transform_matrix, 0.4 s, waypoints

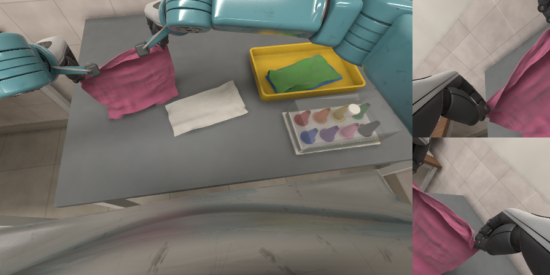R 533 33 196, 18 6 -98, 92 34 19, 0, tips 16 54 122, 21 67 124, 4 61 124. L 481 238 179, 19 6 -98, -95 -25 -20, 0, tips 19 -48 121, 16 -60 126, 4 -42 121. Base. Head -9 66. Camera 118 -9 546, 40 -6 -91, -15 -99 0
right matrix: -0.349 0.920 0.179 0.533 0.937 0.343 0.063 0.033 -0.004 0.190 -0.982 0.196; gripper: 0.000; thumb: 0.016 0.054 0.122; index: 0.021 0.067 0.124; middle: 0.004 0.061 0.124
left matrix: 0.257 -0.948 0.188 0.481 -0.966 -0.250 0.057 0.238 -0.007 -0.197 -0.980 0.179; gripper: 0.000; thumb: 0.019 -0.048 0.121; index: 0.016 -0.060 0.126; middle: 0.004 -0.042 0.121
base: 0.000 0.000 0.000
head: -0.150 1.149

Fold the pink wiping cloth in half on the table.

right matrix: -0.349 0.914 0.205 0.557 0.937 0.341 0.072 0.039 -0.004 0.218 -0.976 0.177; thumb: 0.019 0.077 0.109; index: 0.020 0.052 0.120; middle: 0.004 0.053 0.121
left matrix: 0.257 -0.942 0.216 0.505 -0.966 -0.250 0.062 0.244 -0.004 -0.225 -0.974 0.160; thumb: 0.019 -0.069 0.109; index: 0.020 -0.037 0.116; middle: 0.005 -0.039 0.119
base: 0.000 -0.001 0.000
head: -0.151 1.149
